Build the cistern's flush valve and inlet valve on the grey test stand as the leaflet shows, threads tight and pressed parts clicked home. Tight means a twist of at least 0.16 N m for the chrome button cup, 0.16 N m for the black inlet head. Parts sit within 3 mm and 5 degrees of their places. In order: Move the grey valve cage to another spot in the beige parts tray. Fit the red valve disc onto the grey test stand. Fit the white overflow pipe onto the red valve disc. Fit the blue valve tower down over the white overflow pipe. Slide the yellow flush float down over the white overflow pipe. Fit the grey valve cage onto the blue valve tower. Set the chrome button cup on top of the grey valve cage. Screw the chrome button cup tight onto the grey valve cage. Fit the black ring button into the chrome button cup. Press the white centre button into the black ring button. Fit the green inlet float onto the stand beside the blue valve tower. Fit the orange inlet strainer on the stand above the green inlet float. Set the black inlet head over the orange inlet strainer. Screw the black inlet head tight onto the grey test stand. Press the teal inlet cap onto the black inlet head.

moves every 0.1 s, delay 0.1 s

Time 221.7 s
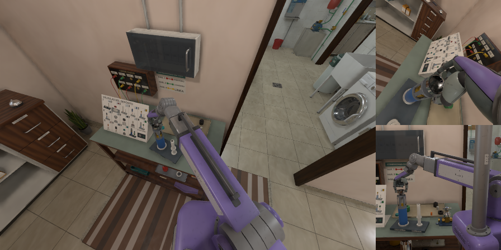C550 R450653380500600500413500550027t507515623i522575623m505538590r491533583l482534572e489608347 E504549

Rt506499500i494500500
Rt504498500i497502500
Rt502497500i499504500
Rt499498500i503504500
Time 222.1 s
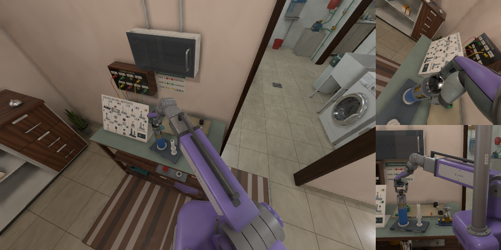C550 R450653380500600500413500550031t514512623i515578623m505538590r491533583l482534572e489608347 E504549

Rt490498500i509501500
Rt483502499i517497499
Rt480507499i518493499
Rt487508500i513492500
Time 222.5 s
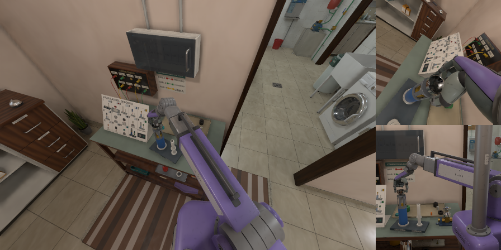C550 R450653380500600500414500550031t501512623i529578623m505538590r491533583l482534572e489608347 E504549

Rt495508500i504492500
Rt502508500i498492500
Rt505508500i496493499
Rt505504501i496496500
